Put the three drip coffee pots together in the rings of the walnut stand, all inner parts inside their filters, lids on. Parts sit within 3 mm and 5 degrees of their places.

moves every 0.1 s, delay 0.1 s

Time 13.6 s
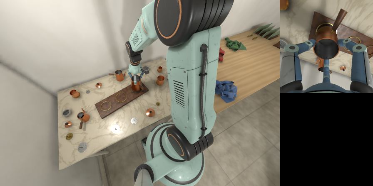C559 R489636359500600499411500454065t500460646i535521646m464521646e520516300

R503515499
R502514499
R501508500
R500506500
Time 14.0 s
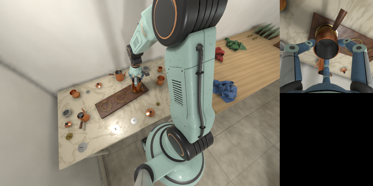C559 R490641358500600499411500454065t500460646i535521646m464521646e519518303

R500506500
R500503500
hold
R500501500
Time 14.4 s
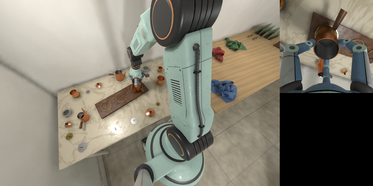C559 R490643358500600500411500454065t500460646i535521646m464521646e519519304

hold
Rt500520494i473486490m527483490
Rt500507499i490495498m510494498
Rt500499500i501500500m499500500
Rt500497500i502501500m497501500
Rt500495500i503502500m496502500
Rt500491500i506503500m493503500
Rt500493500i506503500m496502500
